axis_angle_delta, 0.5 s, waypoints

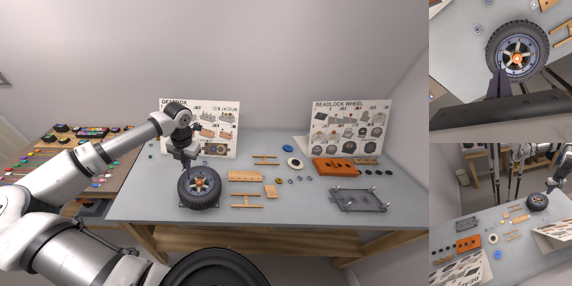R 634 108 168, 0 1 -100, -34 -94 0, 2. Base. Head 0 42. Camera 253 0 626, 74 0 -67, 0 -100 0

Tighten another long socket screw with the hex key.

position: 0.0 0.1 -0.1; rotation: -0.01 0.00 -1.00 68.3; gripper: 0.0
base: 0.0 0.1 0.0
head: -0.4 0.1
